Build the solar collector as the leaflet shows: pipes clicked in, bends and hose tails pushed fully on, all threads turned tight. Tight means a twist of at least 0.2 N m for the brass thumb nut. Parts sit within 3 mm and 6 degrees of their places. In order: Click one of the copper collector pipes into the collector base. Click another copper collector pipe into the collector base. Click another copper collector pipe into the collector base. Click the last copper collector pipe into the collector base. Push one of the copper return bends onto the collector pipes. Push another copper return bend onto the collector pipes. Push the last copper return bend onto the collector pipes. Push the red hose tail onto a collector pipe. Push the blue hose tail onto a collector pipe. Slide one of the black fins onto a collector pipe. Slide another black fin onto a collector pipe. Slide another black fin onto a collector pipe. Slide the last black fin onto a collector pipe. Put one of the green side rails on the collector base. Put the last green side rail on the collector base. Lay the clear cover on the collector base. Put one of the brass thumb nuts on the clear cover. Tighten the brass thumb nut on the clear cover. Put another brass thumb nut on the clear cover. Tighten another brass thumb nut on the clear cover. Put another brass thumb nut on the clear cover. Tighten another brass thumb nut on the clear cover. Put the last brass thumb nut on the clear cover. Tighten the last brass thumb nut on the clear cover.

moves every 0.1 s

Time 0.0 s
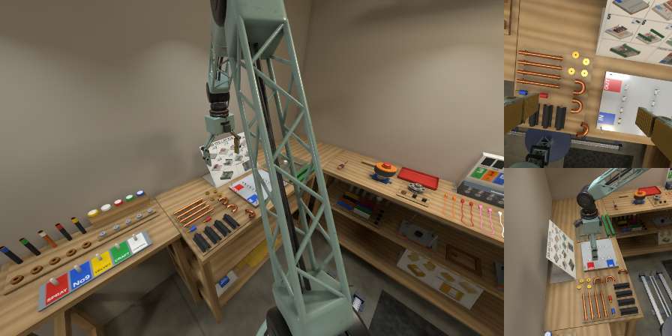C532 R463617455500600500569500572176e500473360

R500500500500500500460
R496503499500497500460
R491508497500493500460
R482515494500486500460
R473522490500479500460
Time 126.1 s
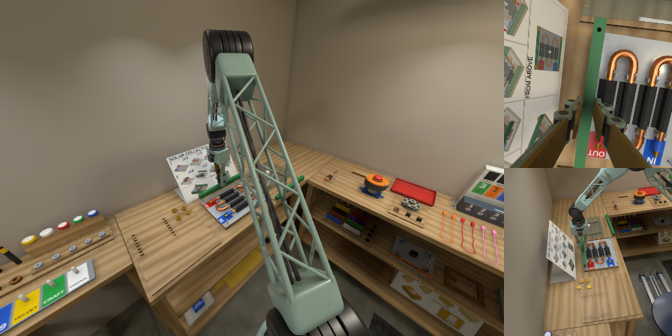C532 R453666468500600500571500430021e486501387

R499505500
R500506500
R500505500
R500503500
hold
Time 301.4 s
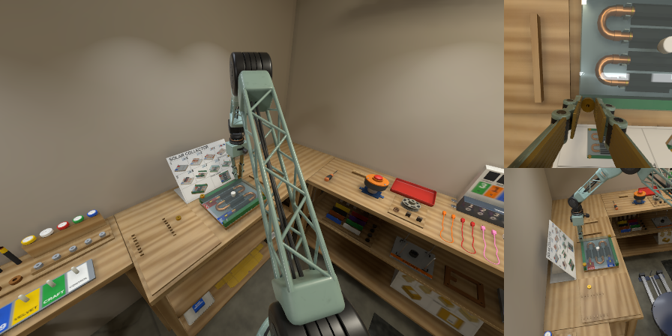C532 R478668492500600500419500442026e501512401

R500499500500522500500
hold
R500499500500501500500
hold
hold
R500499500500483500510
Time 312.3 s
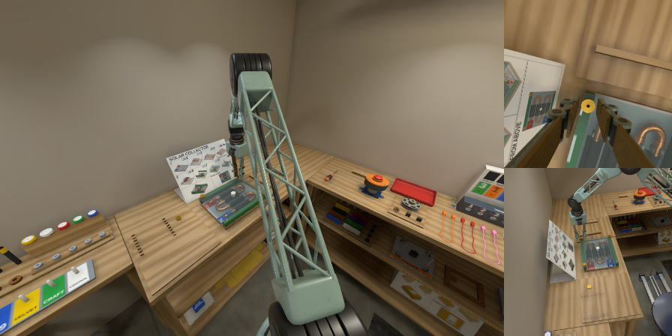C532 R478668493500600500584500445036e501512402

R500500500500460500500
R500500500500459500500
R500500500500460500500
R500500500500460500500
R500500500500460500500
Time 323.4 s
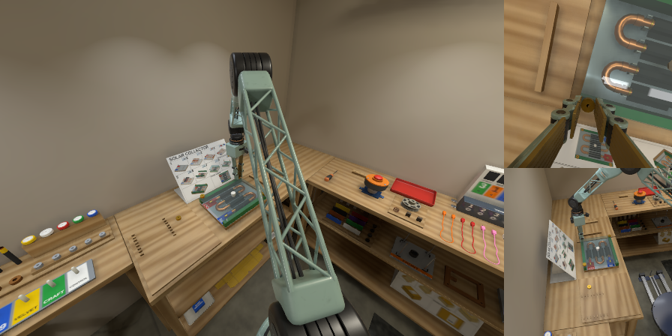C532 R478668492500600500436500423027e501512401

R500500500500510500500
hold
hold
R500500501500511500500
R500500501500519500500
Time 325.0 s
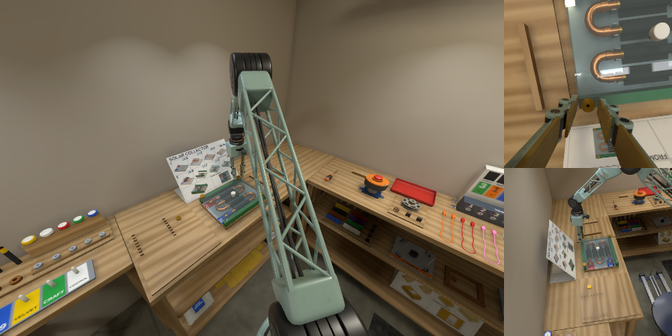C532 R478669492500600500414500449040e501512402

R500490500500497500500
R498482498500493500500
R492478492500484500500
R486484485500475500500
R482490481500469499500
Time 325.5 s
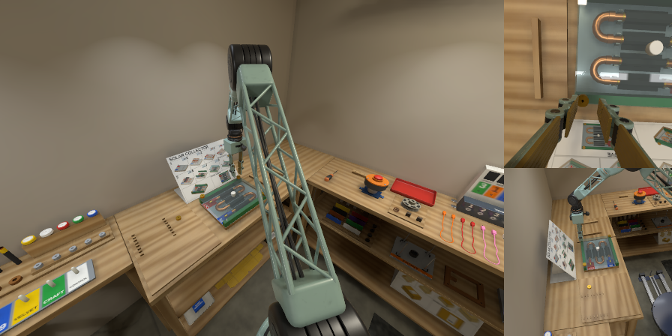C532 R475661489500600500427500431040e500507397

R480493479500466500500
R479497480499465500500
R481498480499466500500
R480499479499466500500
R480500479499465500500
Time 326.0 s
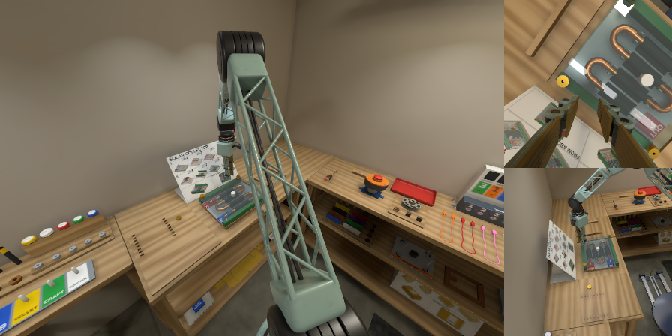C532 R464659478500600501483501401040e494501390

R481500480499465500500
R481499480499466500500
R481500479499466500500
R480500480499465500500
R480501480499465500500
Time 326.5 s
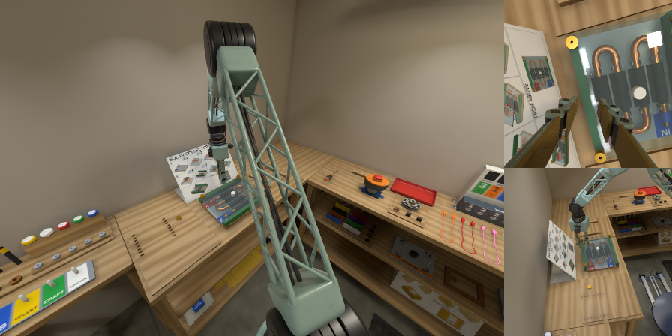C532 R454659467500600501546500411040e488497384

R480500480499466501500
R480499480499466501500
R481499480499465500500
R480500480499465500500
R481501479499466500500
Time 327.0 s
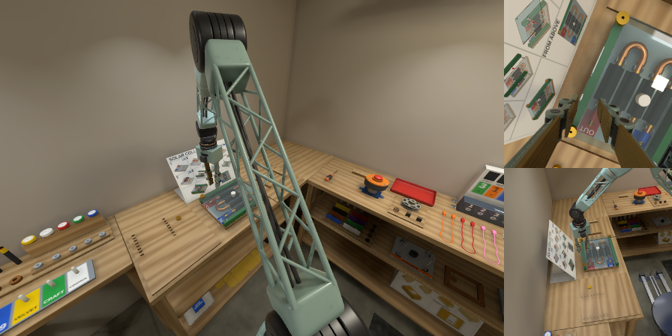C532 R444659456500600500591500458040e482494378

R481500479499466500500
R480500480499466501500
R480500480499465501500
R481500480500465500500
R481499480500465500500
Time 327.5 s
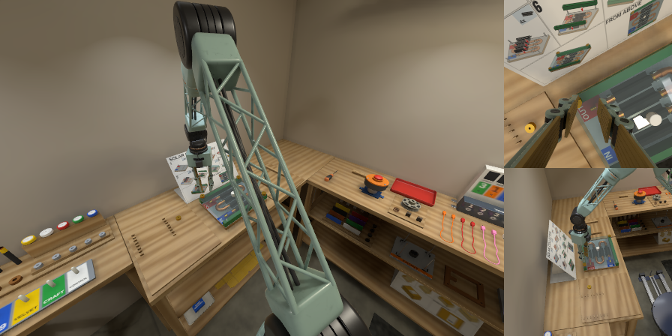C532 R433659445500600501598499521040e475491372

R480500479499466500500
R481500480499466500500
R480500480499465500500
R481500480499465501500
R480501479499466501500
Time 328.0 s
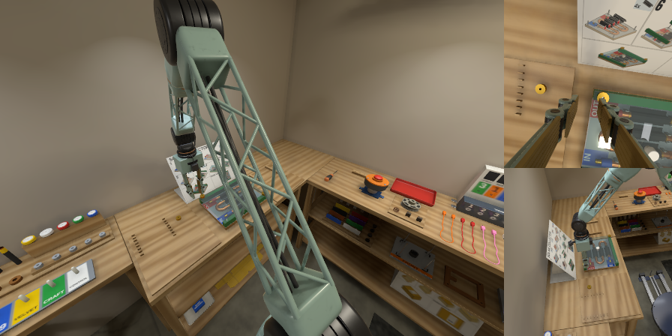C532 R423659434501600500565499576040e469489366

R481500479499466500500
R480499480500465500500
R480500480499465500500
R481500480499466501500
R481502480499466501500
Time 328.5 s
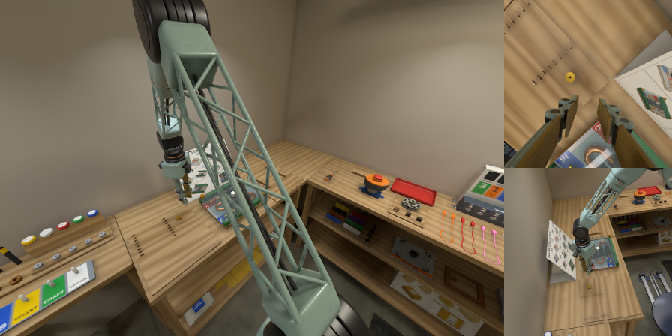C532 R413659423501600501505499600040e463488360

R481503479499466500500
R480506480500467500500
R481509481500469500500
R486514485499474501500
R490521490499480501500
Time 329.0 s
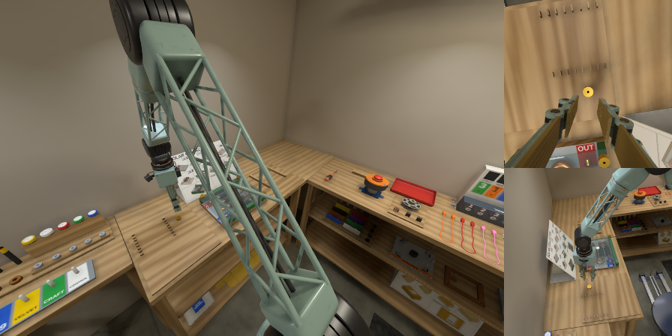C532 R403663413501600501449500586040e456490356

R495521495499489501500
R498516498
R500507500
R501502500
hold
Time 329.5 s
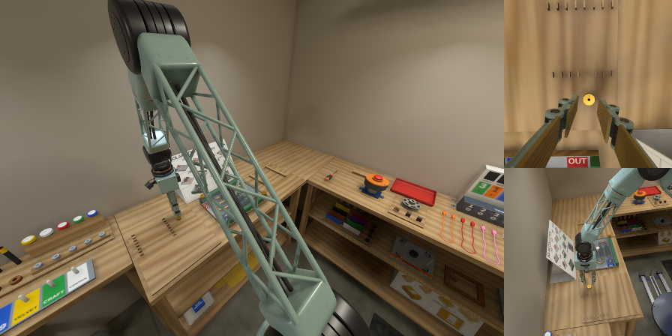C532 R402670411500600500441500581040e453493358

hold
R499508501
R499516501
R499523501
R500522500
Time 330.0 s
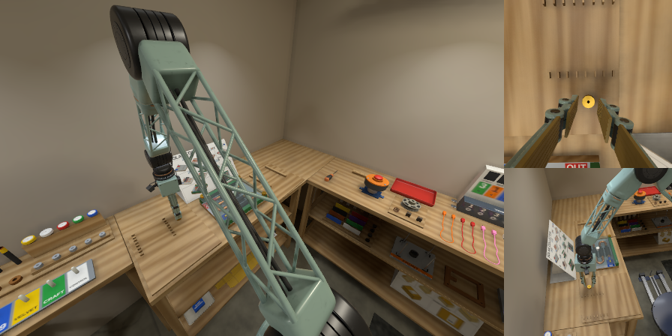C532 R402676411500600500441500581040e451497360

R500517500
R500511500501500500460
R500505500
R500502500
hold
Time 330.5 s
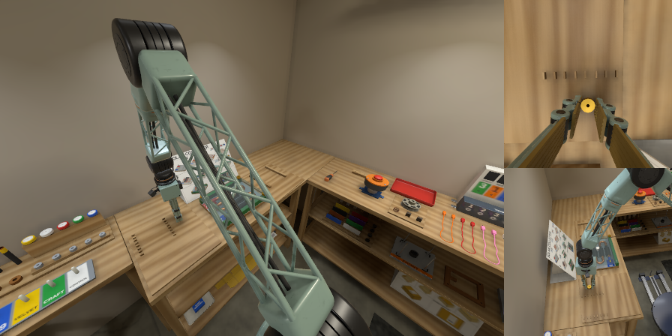C532 R402681411500600500441500581027e449500362

hold
hold
hold
R500492500
R500481500500499500500
R502465500499494500500
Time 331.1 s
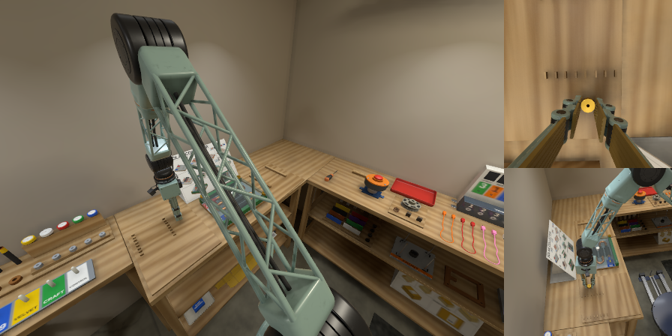C532 R402677411500600501441499581026e450497360

R507457499499488500500
R522457495499482499500
R539464491500478499500
R552478489499477500500
R558490488499476499500
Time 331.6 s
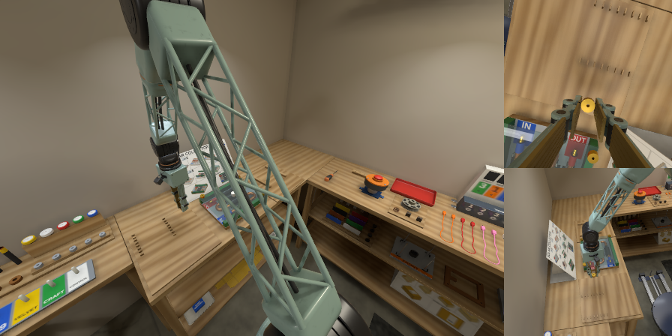C532 R417658409499600501418498557026e466481352

R560498488499476498500
R561500487499476498500
R561500487499476498500
R560501487499476498500
R557501487499477497500
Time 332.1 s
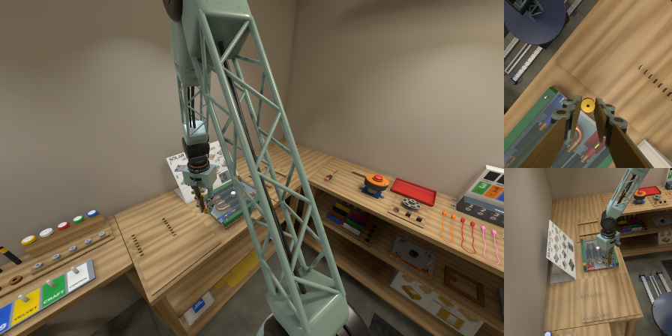C532 R449658402498600500401498515026e484472350

R553501488500479497500
R545503490500482497500
R535505492499486498500
R520508496499490498500
R509510498499494498500
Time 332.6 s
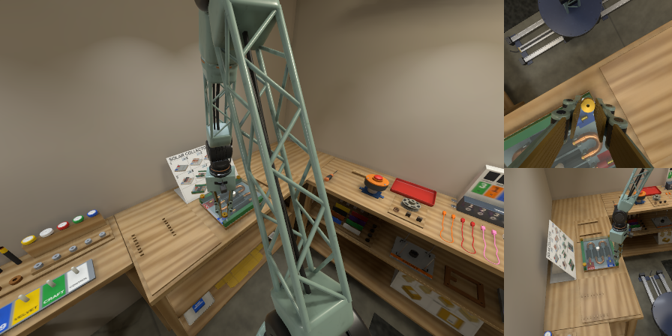C532 R470660398498600500401498485026e494469351

R502507500500497498500
hold
hold
hold
R500502505
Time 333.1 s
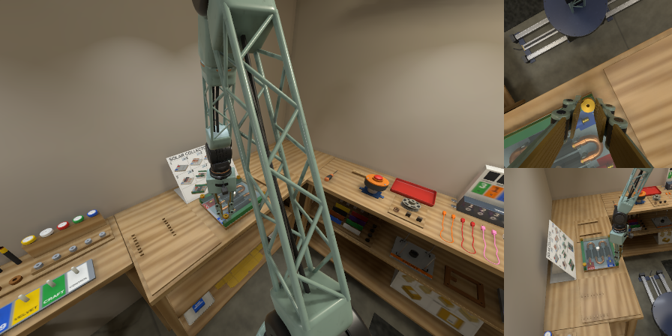C532 R470661398500600500402500482026e493470352

R500503510
R500507508
R501509502
R500510500
R500508500
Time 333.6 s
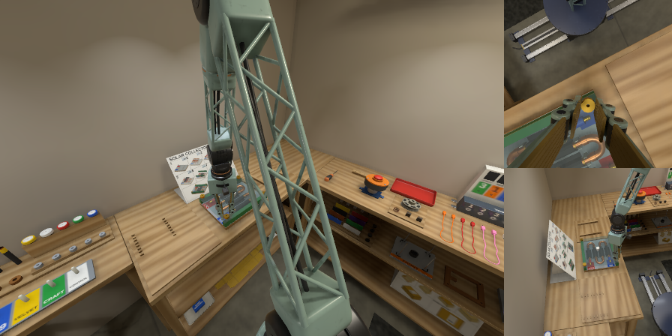C532 R471665401500600500402500482026e492473357

R500506500
R500505500
R500504500
R500504500
hold
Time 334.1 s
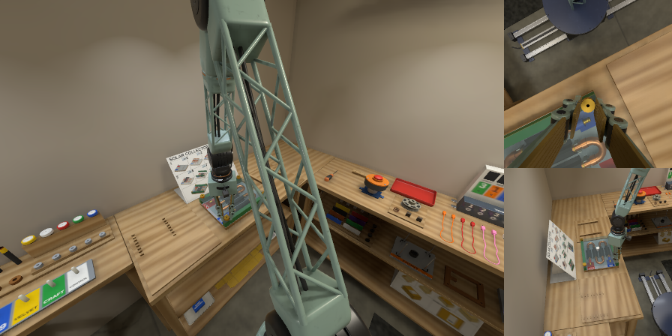C532 R470668401500600500402500482026e491475359

R500502500
hold
hold
R500502500500517500500
R500502500500534500500
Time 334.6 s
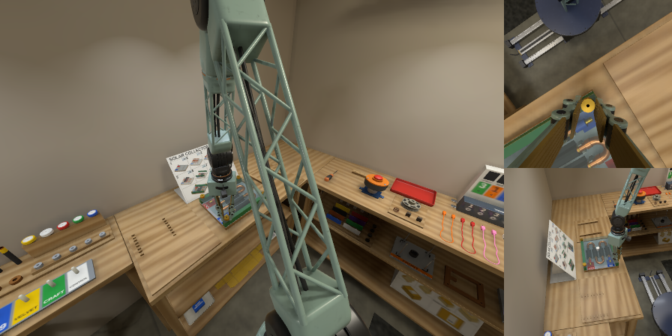C532 R470668401500600500400500499026e491475359

R500502500500541500500
R500502500500541500500
R500502500500542500500
R500502500500542500500
R500502500500542500500
